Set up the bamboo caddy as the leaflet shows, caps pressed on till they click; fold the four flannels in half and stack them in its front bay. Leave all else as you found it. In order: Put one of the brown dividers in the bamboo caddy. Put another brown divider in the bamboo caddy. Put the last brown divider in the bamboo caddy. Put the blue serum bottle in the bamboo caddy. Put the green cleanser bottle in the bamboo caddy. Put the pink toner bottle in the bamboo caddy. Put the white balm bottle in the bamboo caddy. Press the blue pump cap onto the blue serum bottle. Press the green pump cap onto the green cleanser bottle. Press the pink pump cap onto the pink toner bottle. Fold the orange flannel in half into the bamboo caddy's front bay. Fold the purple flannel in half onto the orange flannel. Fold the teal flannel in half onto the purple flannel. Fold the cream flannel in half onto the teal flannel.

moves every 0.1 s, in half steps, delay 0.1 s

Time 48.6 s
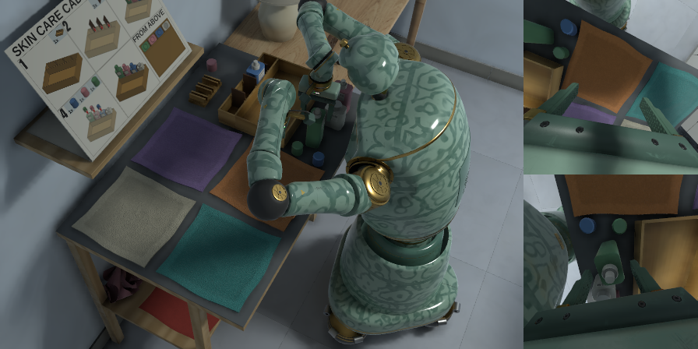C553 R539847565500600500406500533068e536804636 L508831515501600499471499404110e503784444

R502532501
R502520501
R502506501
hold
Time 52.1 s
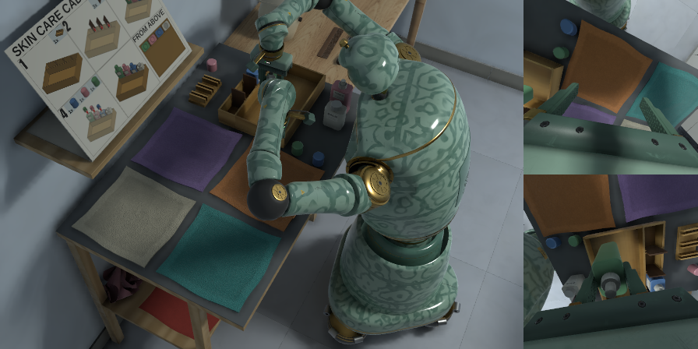C553 R501828577501600500410501543043e540789635 L508831516501600499471499404110e503784444

R426490528499506502500
R430494531
R433496534
R439498533501500502500
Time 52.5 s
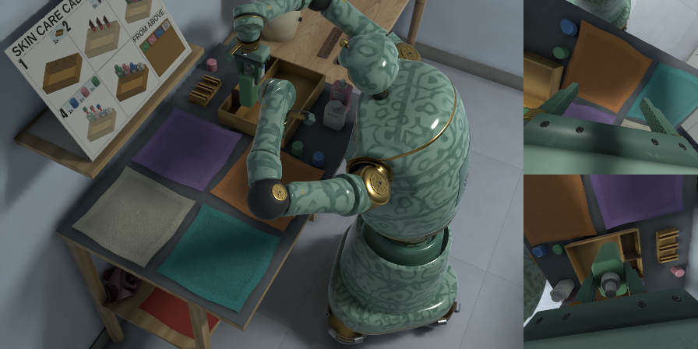C553 R487826582501600499411501546043e539788631 L508831516500600499471499404110e503784444

R451502528
R468508518
R483514510
R493510504
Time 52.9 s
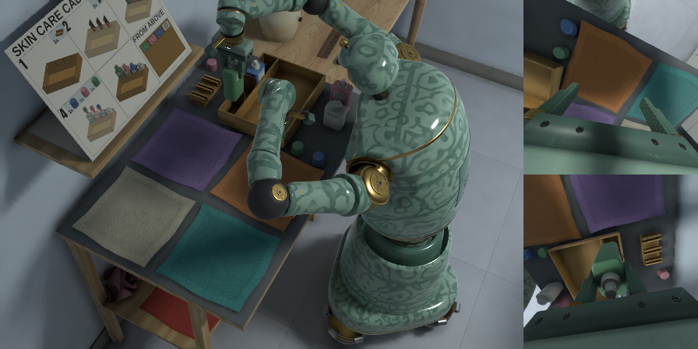C553 R476827588500600499411501546043e536788626 L508831516501600499471499404110e503784444

hold
hold
hold
R503498497
R503502495
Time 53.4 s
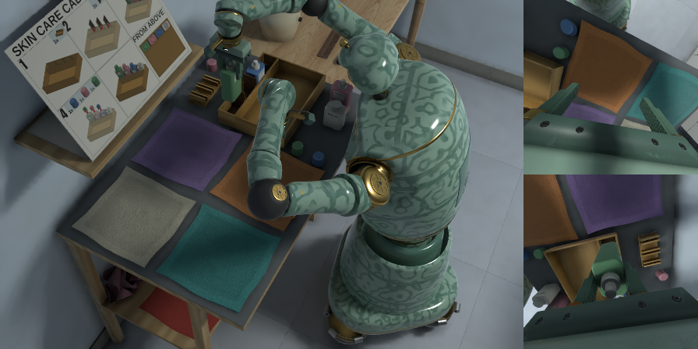C553 R475829589500600500411500546043e536789626 L508831516501600499471499404110e503784444

R505506495
R505508497
R502508499
R502510501
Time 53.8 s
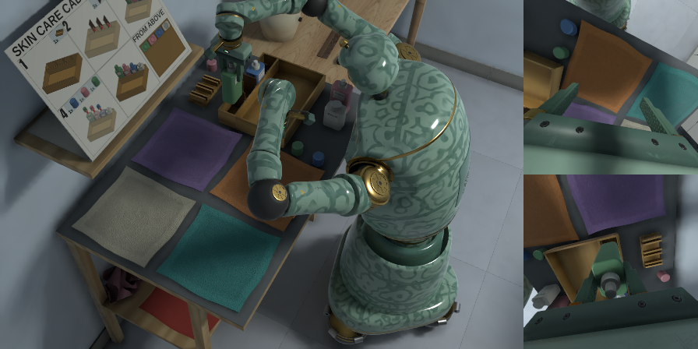C553 R476831588500600500411500546043e535790627 L508831516501600499471499404110e503784444

R502510501
R502508501
R501508498
R501508498
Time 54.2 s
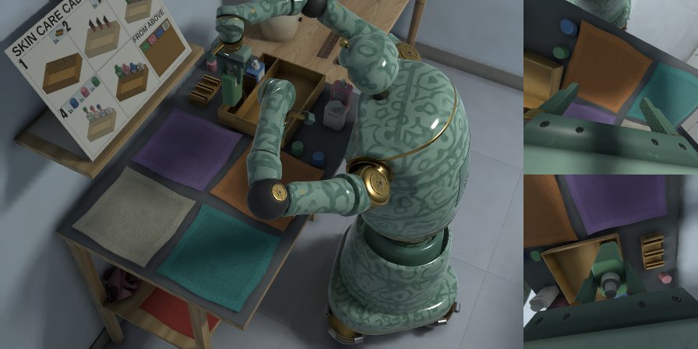C553 R476833588500600500411500546043e535792628 L508831516501600499471499404110e503784444

R502508501
R502508501
R502510499
R502510499
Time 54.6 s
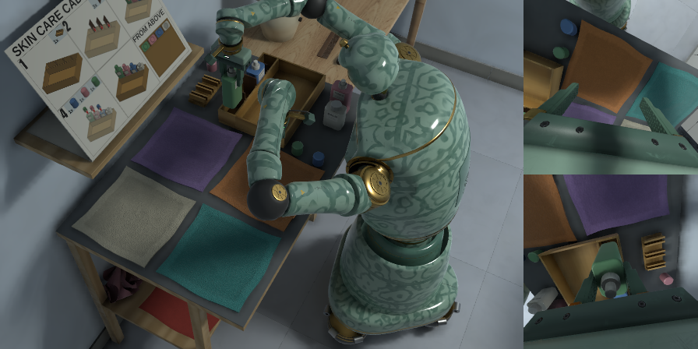C553 R476835588500600500411500546043e535793628 L508831516501600499471499404110e503784444

R502508501
R502508501
R502508499e495514503
R502508499
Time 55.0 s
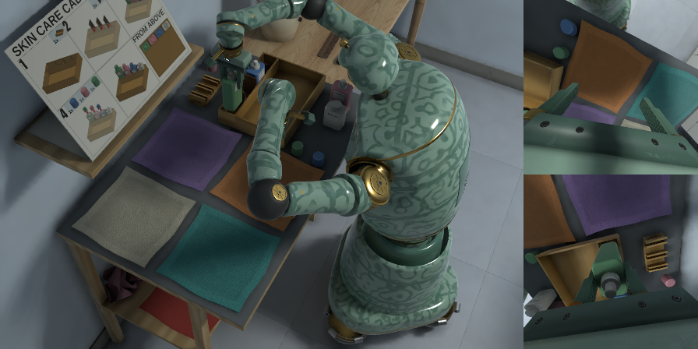C553 R476838588500600500411500546043e535794629 L508831516501600499471499404110e503784444

R502510501
R502508501
R502508499
R501508498
